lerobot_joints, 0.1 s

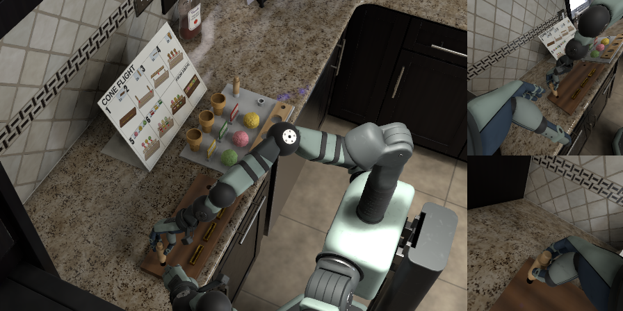R joints 114 -17 71 66 50 6 8, 538 226 111, -1 43 -90, 100 1 0, 17, tips 13 25 104, 17 54 105, 3 54 104, -10 49 102. L joints 167 81 57 107 84 -37 -63, 381 333 258, -14 -39 -91, -94 33 0, 81, tips 13 10 103, 18 -89 104, 3 -90 105, -11 -90 102. Torso joints 737. Base. Camera 64 819 1506, 25 -56 -79, -90 -43 2
{"right_j1.pos": 113.7, "right_j2.pos": -17.2, "right_j3.pos": 70.8, "right_j4.pos": 66.4, "right_j5.pos": 50.0, "right_j6.pos": 6.0, "right_j7.pos": 7.8, "right_grip.pos": 21, "right_thumb_x.pos": 12.5, "right_thumb_y.pos": 24.6, "right_thumb_z.pos": 103.6, "right_index_x.pos": 17.0, "right_index_y.pos": 54.5, "right_index_z.pos": 105.3, "right_middle_x.pos": 3.2, "right_middle_y.pos": 54.1, "right_middle_z.pos": 104.5, "right_ring_x.pos": -10.2, "right_ring_y.pos": 49.4, "right_ring_z.pos": 102.3, "left_j1.pos": 166.8, "left_j2.pos": 81.2, "left_j3.pos": 56.6, "left_j4.pos": 106.9, "left_j5.pos": 84.2, "left_j6.pos": -36.6, "left_j7.pos": -63.3, "left_grip.pos": 100, "left_thumb_x.pos": 12.6, "left_thumb_y.pos": 10.3, "left_thumb_z.pos": 103.3, "left_index_x.pos": 17.8, "left_index_y.pos": -89.0, "left_index_z.pos": 104.3, "left_middle_x.pos": 3.4, "left_middle_y.pos": -89.5, "left_middle_z.pos": 105.3, "left_ring_x.pos": -10.6, "left_ring_y.pos": -90.1, "left_ring_z.pos": 102.1, "t1.pos": 737.1, "forward.pos": 0.0, "left.pos": 0.0, "turn_left.pos": 0.0}

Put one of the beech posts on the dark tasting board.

{"right_j1.pos": 112.2, "right_j2.pos": -17.9, "right_j3.pos": 69.7, "right_j4.pos": 66.0, "right_j5.pos": 48.7, "right_j6.pos": 7.4, "right_j7.pos": 7.8, "right_grip.pos": 3, "right_thumb_x.pos": 14.6, "right_thumb_y.pos": 41.7, "right_thumb_z.pos": 97.5, "right_index_x.pos": 16.7, "right_index_y.pos": 42.2, "right_index_z.pos": 101.3, "right_middle_x.pos": 3.5, "right_middle_y.pos": 49.2, "right_middle_z.pos": 102.6, "right_ring_x.pos": -10.2, "right_ring_y.pos": 50.1, "right_ring_z.pos": 102.3, "left_j1.pos": 166.8, "left_j2.pos": 81.2, "left_j3.pos": 56.7, "left_j4.pos": 106.9, "left_j5.pos": 84.1, "left_j6.pos": -36.6, "left_j7.pos": -63.2, "left_grip.pos": 100, "left_thumb_x.pos": 12.6, "left_thumb_y.pos": 10.3, "left_thumb_z.pos": 103.3, "left_index_x.pos": 17.8, "left_index_y.pos": -89.0, "left_index_z.pos": 104.3, "left_middle_x.pos": 3.4, "left_middle_y.pos": -89.5, "left_middle_z.pos": 105.3, "left_ring_x.pos": -10.6, "left_ring_y.pos": -90.1, "left_ring_z.pos": 102.1, "t1.pos": 737.1, "forward.pos": 0.0, "left.pos": 0.0, "turn_left.pos": 0.0}
